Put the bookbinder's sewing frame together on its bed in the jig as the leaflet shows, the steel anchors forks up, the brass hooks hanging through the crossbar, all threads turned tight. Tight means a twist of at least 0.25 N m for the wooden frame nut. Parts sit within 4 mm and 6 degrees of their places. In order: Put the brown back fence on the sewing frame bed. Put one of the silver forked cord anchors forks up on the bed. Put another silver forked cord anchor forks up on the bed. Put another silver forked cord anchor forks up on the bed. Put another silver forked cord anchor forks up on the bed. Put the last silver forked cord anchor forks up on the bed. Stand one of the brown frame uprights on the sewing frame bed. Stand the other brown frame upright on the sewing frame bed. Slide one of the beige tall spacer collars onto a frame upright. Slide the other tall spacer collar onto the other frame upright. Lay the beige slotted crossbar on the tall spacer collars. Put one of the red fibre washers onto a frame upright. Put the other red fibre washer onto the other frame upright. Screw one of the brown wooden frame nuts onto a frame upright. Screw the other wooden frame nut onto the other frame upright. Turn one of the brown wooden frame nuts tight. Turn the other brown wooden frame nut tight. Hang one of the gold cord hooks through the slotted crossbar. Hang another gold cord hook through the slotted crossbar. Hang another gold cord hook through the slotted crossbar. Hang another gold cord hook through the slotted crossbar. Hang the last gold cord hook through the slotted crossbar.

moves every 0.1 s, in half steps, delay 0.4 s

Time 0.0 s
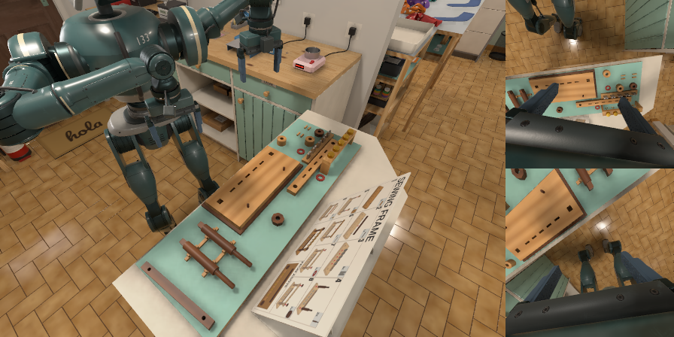C548 R446616387501600500413500450110e381571348 L503597435500600500587500550110e509549509

hold
B502502505
B507506518
B513512534
B518517548
B522521559
B524523566
B523524566
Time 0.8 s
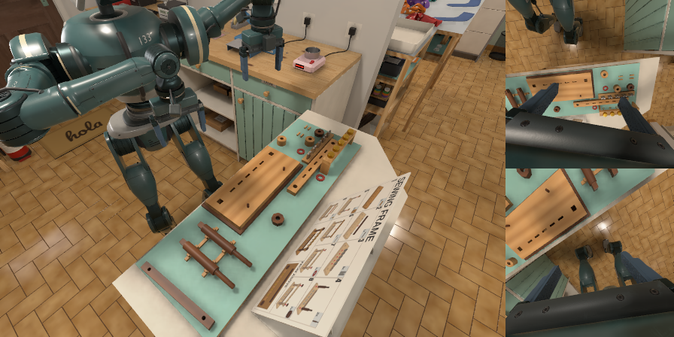C548 R450616388501600500415501447110e386571347 L506597438500600500585500553110e510549512

B522522561
B519518551
B514513538
B508508522
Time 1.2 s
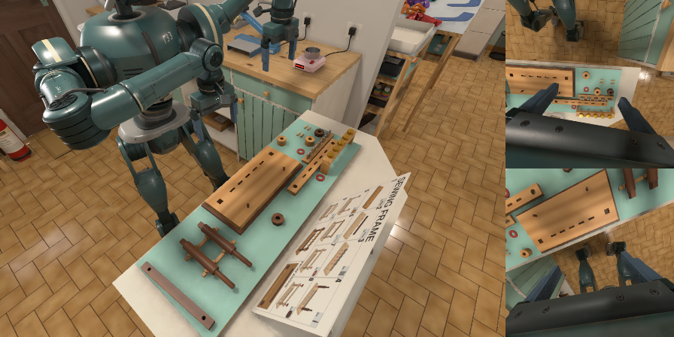C548 R475616397501600500427501432110e417571345 L521597456500600500574501568110e511549528

hold
hold
hold
hold
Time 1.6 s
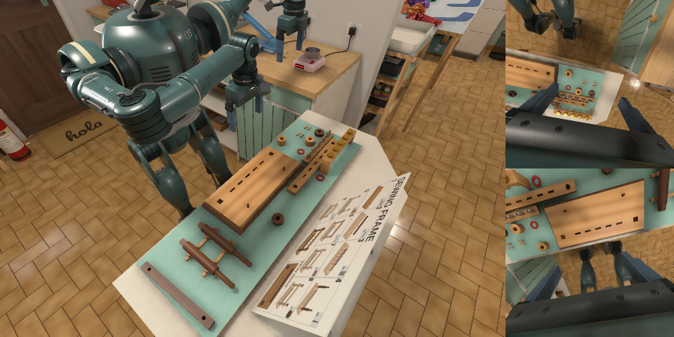C548 R493616407500600500437500422110e446571347 L530597472499600500563501578110e509549543

hold
hold
hold
E494501
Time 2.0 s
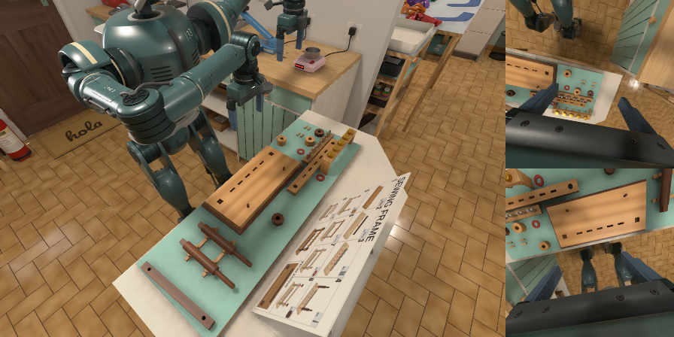C548 R493616408501600500437501422110e448571348 L530597472500600500563500578110e509549545

E473503
E444506
E418508
E411509
E427507
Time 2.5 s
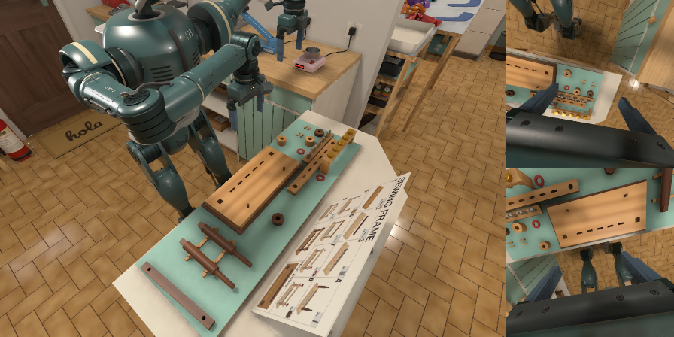C548 R494616408501600500437500422110e448571348 L530597473500600500563500578110e509549545

hold
hold
hold
hold
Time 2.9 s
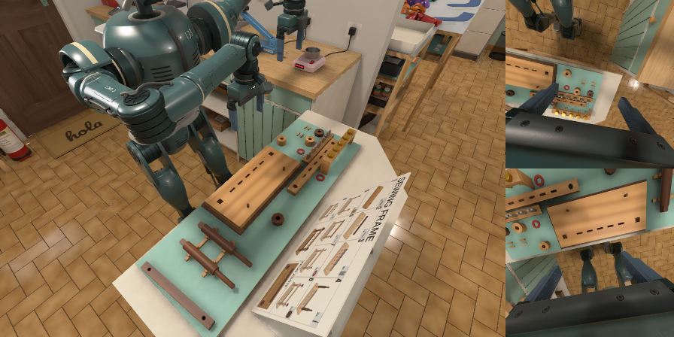C548 R494616408501600500437500422110e448571348 L530597473500600500563500578110e509549545

hold
hold
hold
R495504491500508500460
R490510478500518500460
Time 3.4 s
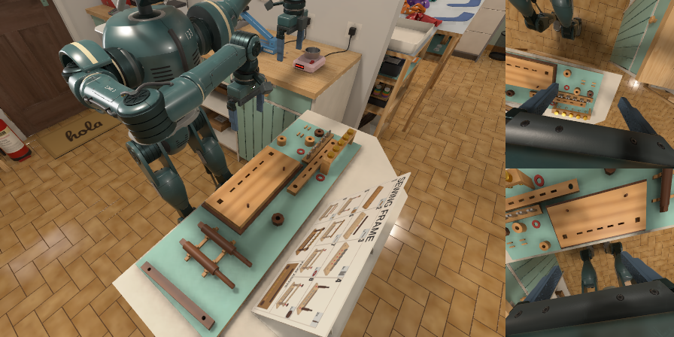C548 R494616408501600500437500422110e448571348 L530597473500600500563500578110e509549545

R480518457500534500460
R474524439500550500460
R468530425500560500460
R464534421500566500460
R464534421500566500465
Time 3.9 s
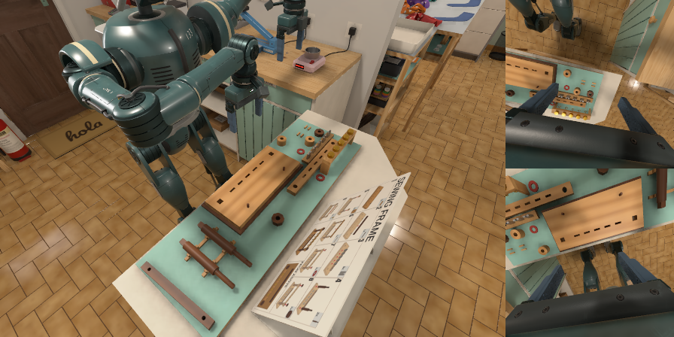C548 R492618404501600500430501429096e446571346 L530597473500600500563501578110e509549545

R463534419501566502500
R463534419501566502500
R465534418498566501500
R465534418498566501500
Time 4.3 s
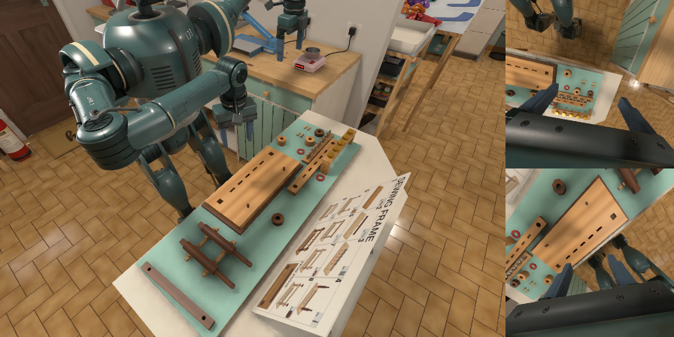C548 R485625387501600500405501469060e434575335 L530597473500600500563501578110e509549545

R466534420500566500500
R464534421500566500500
R464532421498566501500e432506488
R465534418498566501500
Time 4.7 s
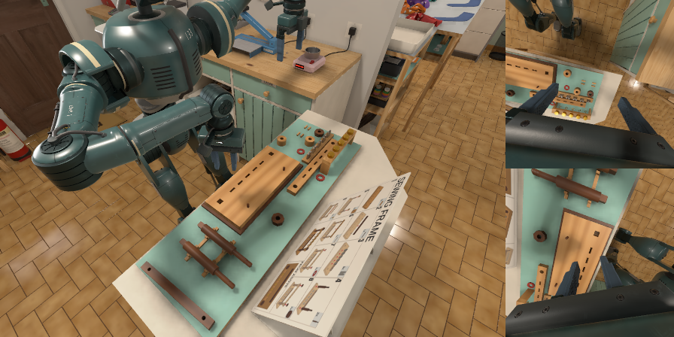C548 R477632369501600500402501520038e417579327 L530597473500600500563501578110e509549545

R465534418498566501500
R465534418500566500500
R466532420500566500500
R465532418498568501500
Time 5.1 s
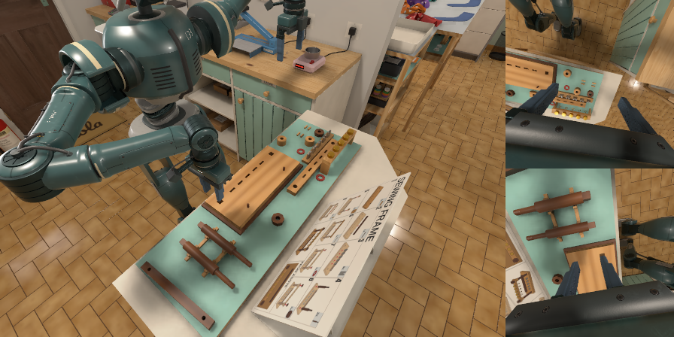C548 R470640351501600500425501566038e401582323 L530597473500600500563501578110e509549545

R465532418498566501500
R466534420499564498500
R464534421499564498500
R463532419498566501500
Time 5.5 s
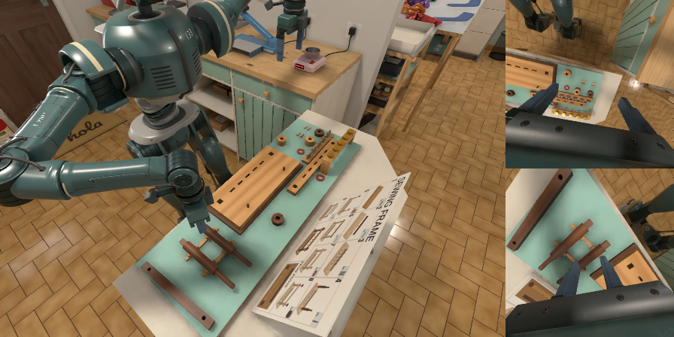C548 R462647332500600500468500595038e388585323 L530597473500600500563501578110e509549545

R464532421498566501500e488500502
R471534429500558500500
R475534440500548500500
R484536464498528501500
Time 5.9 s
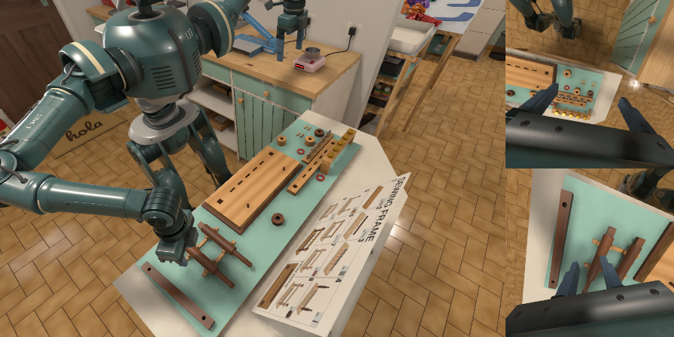C548 R454655314501600500518500598038e380587324 L530597473500600500563501578110e509549545

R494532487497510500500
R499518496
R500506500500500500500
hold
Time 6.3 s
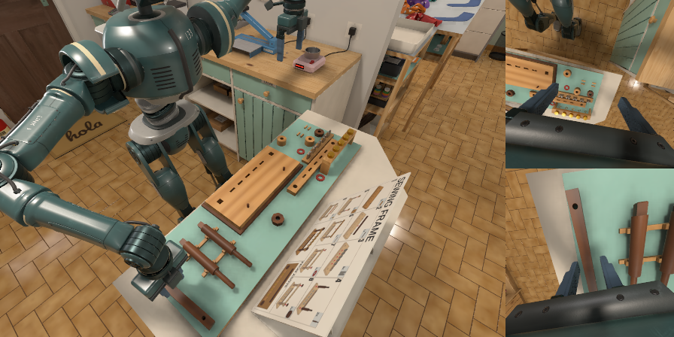C548 R448663300500600501556499583038e379588324 L530597473500600500563501578110e509549545

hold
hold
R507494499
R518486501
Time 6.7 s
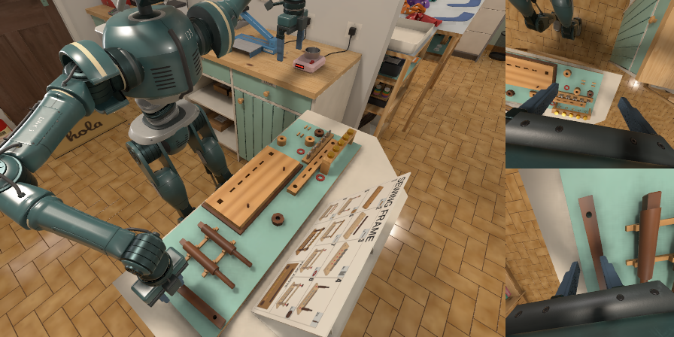C548 R447666299500600500558500581038e379590324 L530597473500600500563500578110e509549545

R530476502499500498500
R534476501
R526498500
R513524500
R504538499
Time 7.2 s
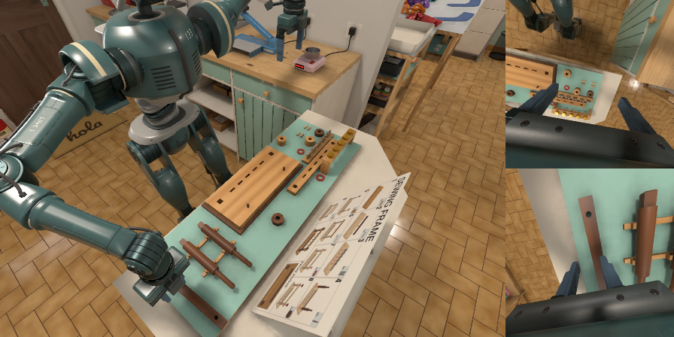C548 R449665299501600500558500582038e381589324 L530597473500600500563500578110e509549545

R503538500
R500532500
R500524500
R498512501
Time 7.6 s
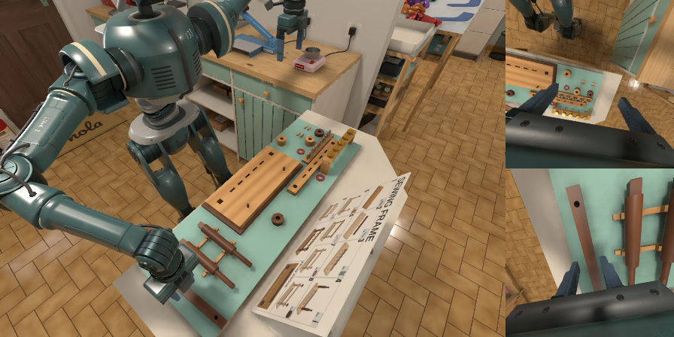C548 R455664299501600500558500581038e385590324 L530597473500600500563500578110e509549545

hold
R500500500
R502500499498502501462
hold
